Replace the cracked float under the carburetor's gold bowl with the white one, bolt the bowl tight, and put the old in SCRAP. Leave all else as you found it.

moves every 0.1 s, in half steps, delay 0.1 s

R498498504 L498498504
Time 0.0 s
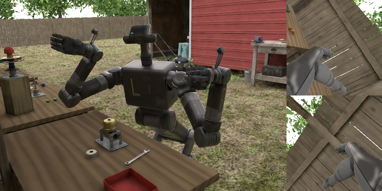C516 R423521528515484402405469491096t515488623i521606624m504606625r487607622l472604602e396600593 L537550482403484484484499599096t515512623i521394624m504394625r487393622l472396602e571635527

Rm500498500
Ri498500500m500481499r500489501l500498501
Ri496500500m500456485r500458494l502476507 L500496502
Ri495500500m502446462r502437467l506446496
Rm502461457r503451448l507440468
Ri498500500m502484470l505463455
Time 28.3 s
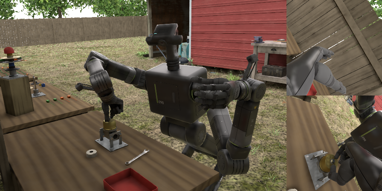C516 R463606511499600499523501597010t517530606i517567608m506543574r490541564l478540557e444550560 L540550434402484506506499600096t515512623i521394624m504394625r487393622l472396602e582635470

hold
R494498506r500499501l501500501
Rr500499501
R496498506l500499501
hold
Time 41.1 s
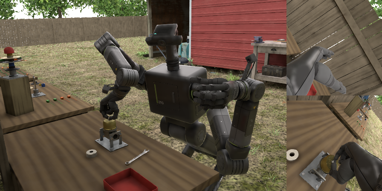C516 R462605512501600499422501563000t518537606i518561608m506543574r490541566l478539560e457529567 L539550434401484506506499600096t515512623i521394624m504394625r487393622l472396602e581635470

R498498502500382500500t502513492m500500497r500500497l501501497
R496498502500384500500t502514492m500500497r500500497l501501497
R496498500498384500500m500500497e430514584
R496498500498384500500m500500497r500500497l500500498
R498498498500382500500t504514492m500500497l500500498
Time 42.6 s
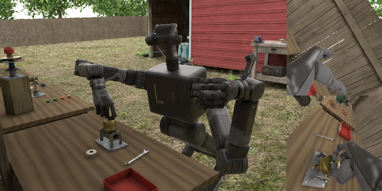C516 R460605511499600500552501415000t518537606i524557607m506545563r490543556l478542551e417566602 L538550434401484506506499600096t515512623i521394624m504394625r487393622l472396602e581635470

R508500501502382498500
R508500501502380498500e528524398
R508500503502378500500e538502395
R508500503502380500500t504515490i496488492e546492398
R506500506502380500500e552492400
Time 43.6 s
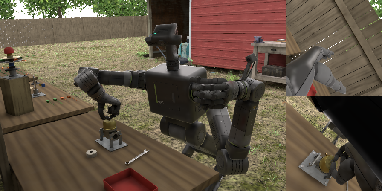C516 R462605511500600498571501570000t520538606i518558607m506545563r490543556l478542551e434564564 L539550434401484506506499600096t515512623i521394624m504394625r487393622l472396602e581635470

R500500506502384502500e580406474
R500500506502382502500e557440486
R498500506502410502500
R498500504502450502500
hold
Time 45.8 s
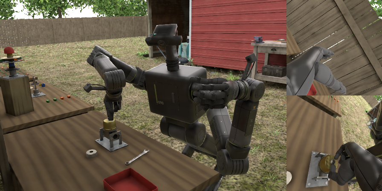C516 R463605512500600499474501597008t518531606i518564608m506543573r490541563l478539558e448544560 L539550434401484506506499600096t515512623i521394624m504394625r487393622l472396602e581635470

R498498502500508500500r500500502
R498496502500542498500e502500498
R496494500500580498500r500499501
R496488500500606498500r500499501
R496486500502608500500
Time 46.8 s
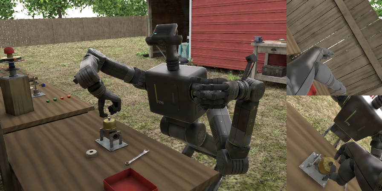C516 R462602512499600500566501575008t517530606i518564608m506543574r490540566l479539560e440548566 L539550434401484506506499600096t515512623i521394624m504394625r487393622l472396602e581635470

R496488506500622498500e423550590
R498486504500622500500e433542597
R498486504502626500500e452514604
R498486502506624498500e475478598
R498490504510624495500e491460593
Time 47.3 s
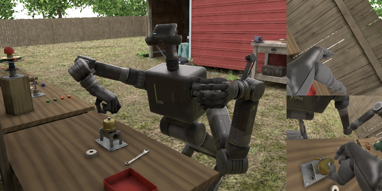C516 R461599512499600501599501486008t517530606i518564608m506543574r490540566l479539560e424556587 L538549434401484506506499600096t515512623i521394624m504394625r487393622l472396602e581635470

R496492502513624489500e505448586
R496492502515626483500e516440577
R494492504512624477500e529430570
R496494504508622475500e547414563
R496496506502618474500
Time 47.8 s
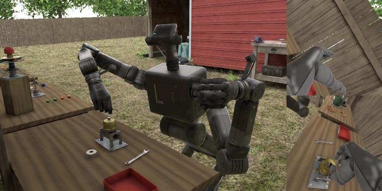C516 R461598512514599507540500409008t517530606i518564608m506543574r490540566l479539560e425544606 L539550434401484506506499600096t515512623i521394624m504394625r487393622l472396602e581635470

R498496506498610474500e597382531
R500496506496592478500
R498496506495572484500
R498498506495558488500e591430489
R498500506495552490500e562458491
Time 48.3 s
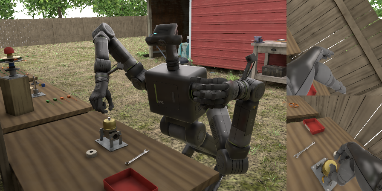C516 R461597513531594485457500410008t517530606i518564608m506543574r490540566l479539560e447519613 L539550434401484506506499600096t515512623i521394624m504394625r487393622l472396602e581635470

R500500506495550490500e532480496
R498500506495554492500e518490495
R500498504491560493500e513494489
R502496504492566495500e507498481
R504496504490566495500e498502472
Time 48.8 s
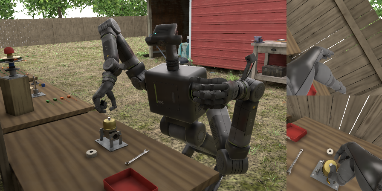C516 R461598513526591468422500437008t517530606i518564608m506543574r490540566l479539560e456513611 L539550434401484506506499600096t515512623i521394624m504394625r487393622l472396602e581635470

R502498504492560495500e491506467
R502500504492550497500e491508465
R500500504496532498500
hold
hold
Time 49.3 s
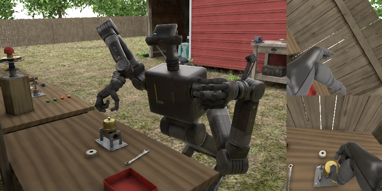C516 R461597513513588455404500471008t517530606i518564608m506543574r490540566l479539560e455514604 L539550434401484506506499600096t515512623i521394624m504394625r487393622l472396602e581635470

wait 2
R500498502t500499502i499501503
Rt501492510i498510512
Rt501478517i497526517
Rt500466514i498535511
Rt500467506i500528503
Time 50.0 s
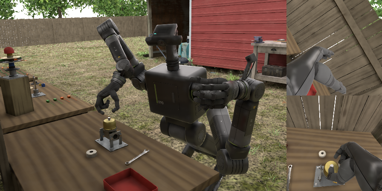C516 R461597513513589455404500472017t518525613i516571617m506543574r490540566l479539560e455514604 L539550434401484506506499600096t515512623i521394624m504394625r487393622l472396602e581635470

Rt498480500
Rt497492498i501505499
hold
hold
hold
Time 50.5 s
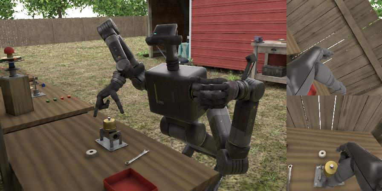C516 R461597513513589455404500472071t516489623i515606624m506543574r490540566l479539560e455514604 L539550434401484506506499600096t515512623i521394624m504394625r487393622l472396602e581635470

Rt500499500
hold
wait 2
R500508502t500511502i500495502e485510493
R500518502t500517502i500489502e477516488
R500524504t500515501i500489501e473520482
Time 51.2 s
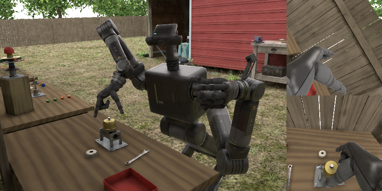C516 R461598513513589455404500472064t515494624i515603625m506543574r490540566l479539560e454515604 L539550434401484506506499600096t515512623i521394624m504394625r487393622l472396602e581635470

R500524504t500510500i500488500e475518482
R500524504498502498500t500503500i500491500e475520482
R500524502t500502500i500495500e477522482
R500524502t500504500e477522482
R500522502t500509499i500495500m500500498r500500498l500500498e477522482
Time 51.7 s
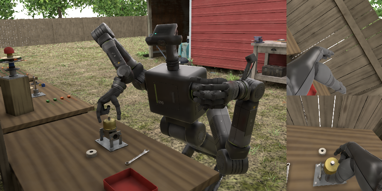C516 R461604513513588455404500473044t515506625i516587626m506543574r490540566l479539560e448519600 L539550434401484506506499600096t515512623i521394624m504394625r487393622l472396602e581635470

R500514502t499500500i500498500m500501500r500500501l500501500
Rt500497500i499500500r500500501l500500501
R500500504m500500501l500500501
Rt500502500i500497500
Rt500504500i500496500
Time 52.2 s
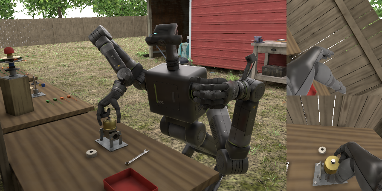C516 R461607513513588455404500473042t515508625i515585626m506544574r490540566l479539560e445522597 L539550434401484506506499600096t515512623i521394624m504394625r487393622l472396602e581635470

Rt500504500i500496500
Rt500504500i500495500
Ri500495500
Rt500499500i500500499
Rt500504500i500495500m500500499r500500499
Rt501510499i501490499m500500497r500500497l501500497
Rt501514498i502485498
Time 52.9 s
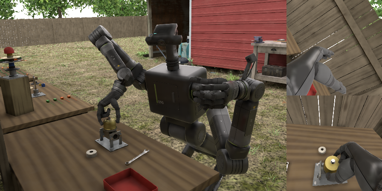C516 R461607513513588455404500473035t515512625i515581625m506544574r490540566l478539560e445522597 L539550434401484506506499600096t515512623i521394624m504394625r487393622l472396602e581635470

Rm500500497r500500497
Rt500515498i501484498m500500497r500500497l501500497
Rt501515498m500500497r500500497
Rm500500497r500500497l500500498
Rm500500497r500500497l500500498
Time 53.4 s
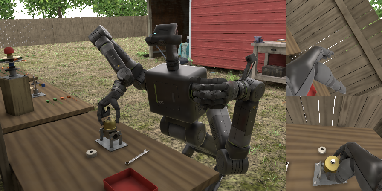C516 R461607513513588455404500473033t515514624i515579625m506544570r490540562l479539555e445522597 L539550434401484506506499600096t515512623i521394624m504394625r487393622l472396602e581635470

Lm500501500
Rm500500497r500501498l500501498 Li498500500m500515500r500508501l500501501
Li496500500m500547485r500538496l502520507
Li495500500m501554465r502562471l505552498
Rm500501498r499501499l500501499 Lm502540454r503552451l507561471
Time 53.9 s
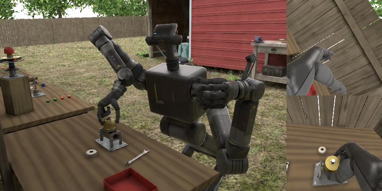C516 R461607513513588454404500473032t515514624i515579625m506544565r491540558l479540552e445522597 L539550434401484506506499600096t515512623i520394624m504405625r487400622l472397603e581635470

Li498500500m502516466r503524452l505539452
Ll502512465
Rr500501499l500501499 Lm501501495l500500484
Ll500499495
R500492502 L487504515498502494500t500495501i500505501m500500499
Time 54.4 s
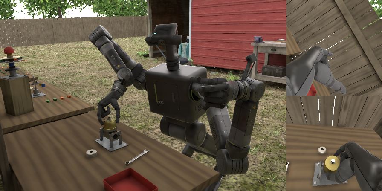C516 R461607513513588454404500473033t515514624i515579625m506545563r490541557l478541551e445522597 L539550434401484506506499600072t515512623i515395624m506456575r490460567l478462563e581635470

R500480502e495504510 L467518537495504484500t500489502i500511502
R500462502e486510521 L444532560494508474500t500488501i500512501
R500444504e472518532 L430540576492510469500t500488500i500513500
R483436513e458530549 L422542582489510465500t500490500i500509500
R456454533t501512498i502486497r500501500e437554569 L420544584489510463500t500496500
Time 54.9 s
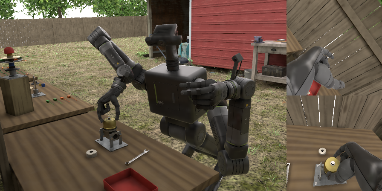C516 R461602512513588454404500473025t515520624i515574625m506545563r490542556l478542551e443524601 L530556443401498510510501599051t515499625i515409625m506456574r490460566l478461560e583636471

R426486552t500509499i501492499e422582584 L418546585489512463500t500497500i500503500
R408514559t499494502i499505502m500499512r500498510l501497509 L420544580491512465500t500501500i499500500
R435520543t499497503i499504503 L446528554494508476500t500498500i500503500
R470510522t499499502i499502502m500500509 L478512526t500490500i500510500m500500498r500500498l501500498
R500500504t500504500i500497500 L500500504t500501500i500499500m500500499r500500499l501500499
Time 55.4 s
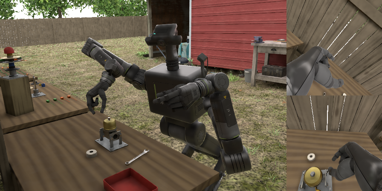C516 R447598522513588454404501473010t515528623i516564624m506543569r490541562l479539556e429539619 L513567460405525517519505598044t515494625i515415625m506456574r490460566l478461560e584632468

Rt500507500i500495500 Lt499500500i500497500m500500501
Ri500495500 Lt500503500i500495500m500500501r500500501
Rt500505500i500495500
Rt500505500i501495500 Li500499500
Rt500505500i501495500
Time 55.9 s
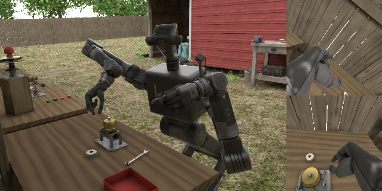C516 R446599523513588455404500473002t515534625i516559626m506544574r490540566l479539560e428540620 L512568461405527517519505598041t515491625i515415626m506456574r490460566l479461559e584631468

Rt500505500i501495500
Rt500502500i500498500
Rt499491502i498512503
Rt499472503i498527503
Rt500460501i499538500
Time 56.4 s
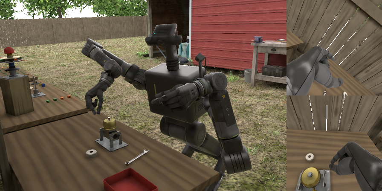C516 R446599523513588455404500473000t515539625i516554626m506544574r490540566l479539560e428540620 L512568461405527517519505598041t515492625i515415626m506456574r490460566l479461559e584631468

Rt501461497i501534497
Rt501474495i501522496
Ri500514496
hold
hold
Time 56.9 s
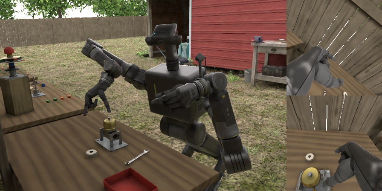C516 R446599523513588454404500473067t515490623i516599626m506544574r490540566l479539560e428540620 L512568461405527517519505598041t515492625i515415626m506456574r490460566l479461559e584631468

hold
hold
R502490502502502502500t500508502i500498501
R504482500504506502500t500514502i500492501
R508478497508510503500t500515500i500488501
R512484495512514503500t500512494i500488496
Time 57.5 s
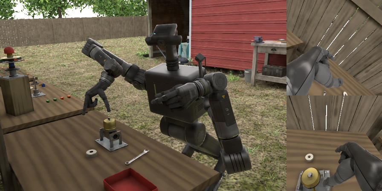C516 R446598523512589455403500475061t516495624i515600625m506544574r490540566l479539560e429538619 L511568461405527517519505598041t515492625i515415626m506456574r490460566l479461559e584631468

R513490493516516505500t500511488i500489491
R515494491520518504500t500511484i500489484
R515494489522518504500t501510488i501489486
R517496487524518502500t501512493i501490492
R519498486526518502500t501509498i502490498
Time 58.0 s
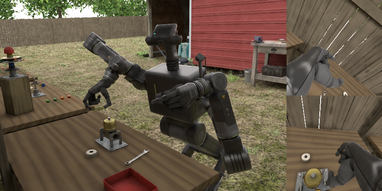C516 R449596521504594467401500488030t516516609i516578610m506544574r490540566l479539560e435530607 L512568461405527517519505598041t515492625i515415626m506456574r490460566l479461559e584631468

R521500486526518502500t501511499i502489500
R521500486526516500500t499499499i500499499m500500499
R521502486524516500500t500501499i500498498m500500498r500500498l500500498
R521502488522516498500t500497500i500497500m499500500r500500501l500501500e537490439
R521504488518518499500t500502501m500500501r500500501l500500501
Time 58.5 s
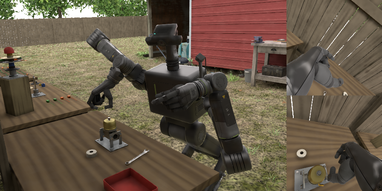C516 R453596518500599488400500502016t517525606i517568607m506544574r490540565l479539559e443526591 L512568461405527517519505598041t515492625i515415626m506456574r490460566l479461559e584631468

R519502488516518499500t500504501r500500501l500500501
R517504489512518499500
R517506491506516500500
R517506493502516500500t500501499i500496499m500500499r500500499l500500499
R516504495500516500500i500499500m499500500r500500499l501500500
